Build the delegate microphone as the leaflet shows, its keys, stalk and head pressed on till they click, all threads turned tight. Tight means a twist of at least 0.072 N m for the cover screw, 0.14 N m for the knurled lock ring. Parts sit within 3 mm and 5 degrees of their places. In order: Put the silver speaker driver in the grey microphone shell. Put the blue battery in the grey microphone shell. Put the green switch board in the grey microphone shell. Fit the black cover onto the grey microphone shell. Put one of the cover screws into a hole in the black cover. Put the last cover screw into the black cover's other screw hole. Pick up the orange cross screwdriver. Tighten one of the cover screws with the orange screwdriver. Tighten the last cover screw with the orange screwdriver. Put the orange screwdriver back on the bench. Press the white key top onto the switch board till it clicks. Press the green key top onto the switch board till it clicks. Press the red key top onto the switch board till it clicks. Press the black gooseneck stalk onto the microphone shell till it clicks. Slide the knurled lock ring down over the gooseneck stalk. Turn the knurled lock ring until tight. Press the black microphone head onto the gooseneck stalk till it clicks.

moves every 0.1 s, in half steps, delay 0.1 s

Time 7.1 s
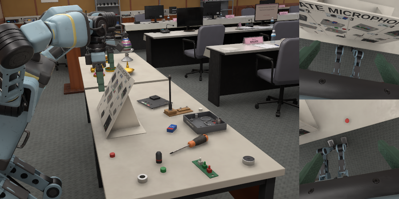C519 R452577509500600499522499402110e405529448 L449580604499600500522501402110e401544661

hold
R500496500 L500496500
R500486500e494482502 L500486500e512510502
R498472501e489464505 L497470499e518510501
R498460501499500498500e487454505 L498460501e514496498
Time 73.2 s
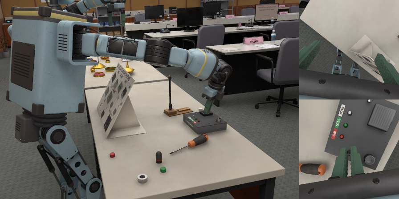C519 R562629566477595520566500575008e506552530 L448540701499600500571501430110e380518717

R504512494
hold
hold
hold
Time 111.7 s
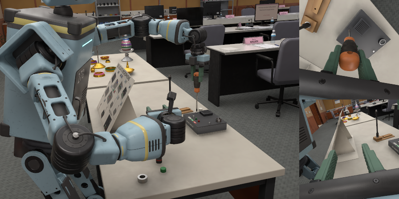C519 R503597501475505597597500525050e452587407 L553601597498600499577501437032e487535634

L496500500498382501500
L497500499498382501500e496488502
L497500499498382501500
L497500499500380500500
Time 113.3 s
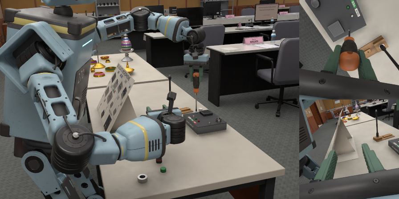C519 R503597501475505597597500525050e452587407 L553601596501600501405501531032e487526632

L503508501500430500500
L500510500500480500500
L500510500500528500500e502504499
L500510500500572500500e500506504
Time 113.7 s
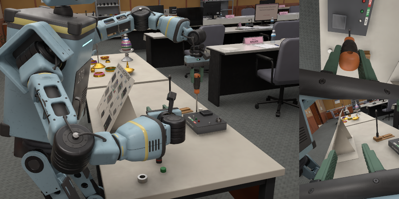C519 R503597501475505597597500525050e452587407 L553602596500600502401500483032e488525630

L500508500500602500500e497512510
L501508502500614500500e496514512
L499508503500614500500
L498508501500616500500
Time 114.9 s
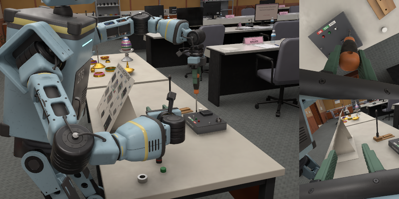C519 R503597501475505597597500525050e452587407 L553603596501600498557501582032e487532635

L501508502501616497500
L501508502500616500500
L503508501500616500500e503508497
L503508501500616500500e503506497
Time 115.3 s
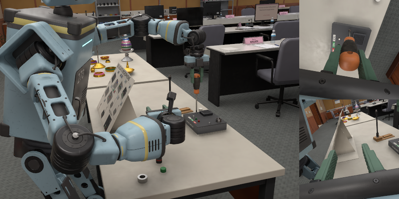C519 R503597501475505597597500525050e452587407 L553603596499600498599501512032e487535635

L502508499501616497500e502510499
L500508500501616497500e502510499
L503508501500616500500e501508497
L503508501500616500500e501510497
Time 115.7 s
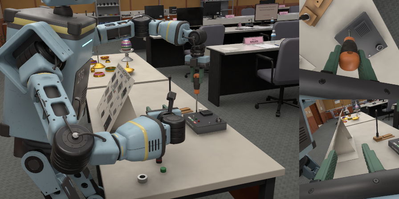C519 R503597501475505597597500525050e452587407 L553603596498600499575501434032e488536634

L502508499499612498500e500508500
L500508500499590498500
L502508499500564500500
L500508500502534499500
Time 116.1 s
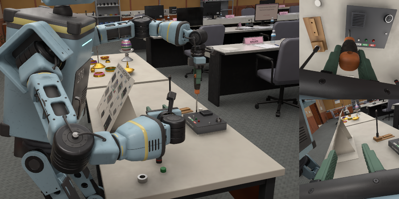C519 R503597501475505597597500525050e452587407 L553603596498600500508500400032e488537633

L500508500499512498500
hold
hold
L502502499500492500500
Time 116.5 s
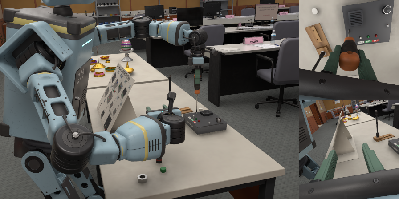C519 R503597501475505597597500525050e452587407 L553603596498600500493500400032e488537634

L502498499500478500500
L501492502500454500500
L499490503499428498500
L499492503499404498500
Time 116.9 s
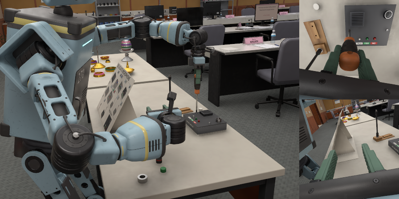C519 R503597501475505597597500525050e452587407 L554602596497600500511500401032e488537634

L499498503500390500500
L499500503498382501500e499490503
L498500501498382501500
L496500502498382501500
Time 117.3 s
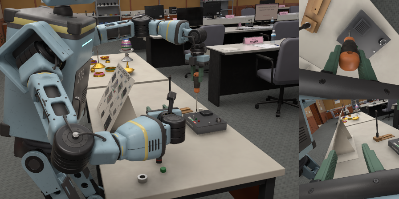C519 R503597501475505597597500525050e452587407 L553601597499600499577500437032e487535635

L496500500498382501500
L496500502498382501500e499488503
L498500501501382502500
L497500499501382502500
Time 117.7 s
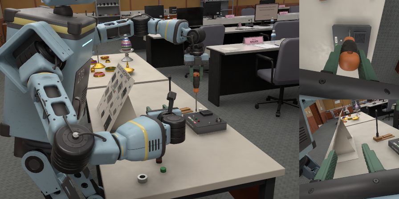C519 R503597501475505597597500525050e452587407 L553601597500600498598501519032e486533636

L497500497498382501500
L499500498498380501500e499486498
L499500498500380500500
L501500497500382500500
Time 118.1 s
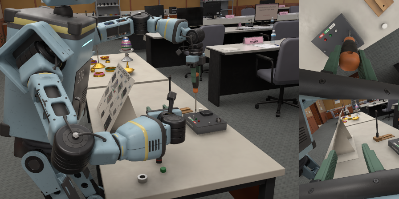C519 R503597501475505597597500525050e452587407 L552601597501600498548501588032e486531636

L498500496500382500500
L501500497498382501500
L501498497498382501500e504484488
L502500499498380501500
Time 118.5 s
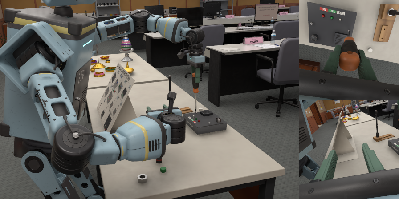C519 R503597501475505597597500525050e452587407 L552601596502600500464501593032e486529634

L502500499501382502500
L502500499501382502500
L502500499498384501500
L503504501498402501500e502488488
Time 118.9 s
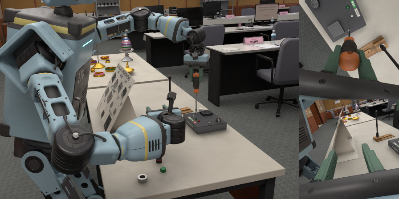C519 R503597501475505597597500525050e452587407 L553601596501600502405500532032e487526632

L503508501500430500500
L502508499502480499500
L500512500500530500500
L500510500500572500500
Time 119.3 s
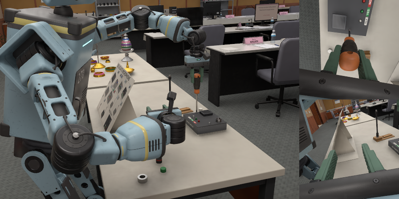C519 R503597501475505597597500525050e452587407 L553602596500600502401500483032e488524630

L499508503500600500500
L499508503500614500500
L499508503500616500500
L498508501500616500500
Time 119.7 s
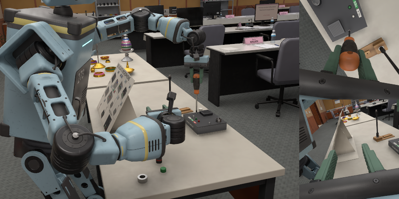C519 R503597501475505597597500525050e452587407 L553603596501600501411500546032e487527632

L498508501500618500500e497512510
L499508503500618500500e497510508
L501508502500616500500e499512507
L501508502500616500500
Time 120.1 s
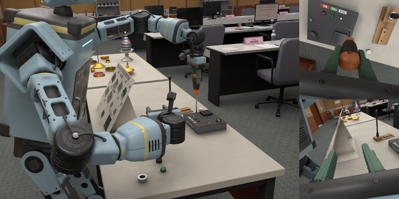C519 R503597501475505597597500525050e452587407 L553603596501600500476501597032e487529634

L501508502500616500500
L499508503499616498500
L499508503499616498500
L501508502502618499500
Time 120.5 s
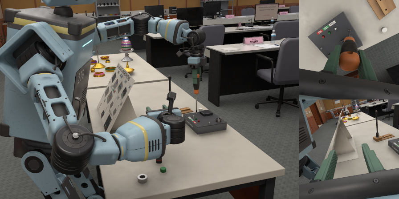C519 R503597501475505597597500525050e452587407 L553603596501600498556501583032e487532635

L503508501502616499500e503508497
L503508501502616499500e504506494
L501508502500616500500
L501508502500618500500
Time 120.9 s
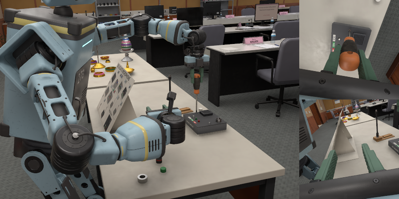C519 R503597501475505597597500525050e452587407 L553603596499600498599501512032e487534634

L501508502500618500500
L500508500501616497500
L502508499501616497500
L503508501500616500500e503504497
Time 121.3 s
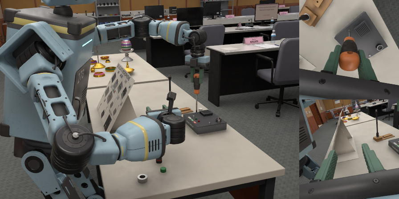C519 R503597501475505597597500525050e452587407 L553603596498600499575501434032e488536634

L503508501500612500500
L500508500499590498500
L500508500499564498500
L500508500500534500500
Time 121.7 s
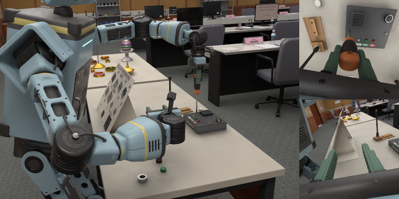C519 R503597501475505597597500525050e452587407 L553603596498600500508500400032e488537634

hold
hold
hold
L501502502499494498500
